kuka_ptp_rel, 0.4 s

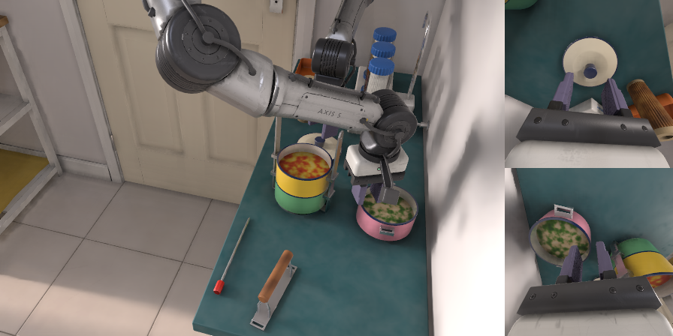R joints 38 18 -71 64 45 -70 -89, 495 -122 94, 0 0 -100, -70 -71 0, 26. L joints 30 20 -86 88 32 -74 -43, 312 40 75, 0 0 -100, -88 48 0, 48. Torso joints 624. Base. Camera 653 -719 681, -43 60 -67, 81 59 1

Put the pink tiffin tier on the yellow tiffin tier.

R: PTP_REL {A1 -0.76, A2 -2.34, A3 -0.21, A4 -6.14, A5 -0.18, A6 3.71, A7 -2.34}
